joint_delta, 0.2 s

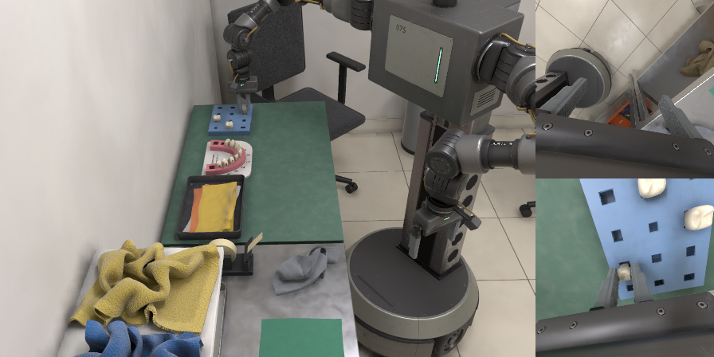R joints 86 88 -120 92 -56 -1 -139, 301 -651 54, 0 0 -100, 79 -61 0, 20. L joints 100 52 -120 132 -69 -9 -112, 379 328 148, 0 -1 -100, 99 -14 0, 108. Torso joints 763. Base. Camera 1190 850 1096, -42 -65 -63, -82 58 -5

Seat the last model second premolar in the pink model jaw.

R514511518512468496500480 B500500500
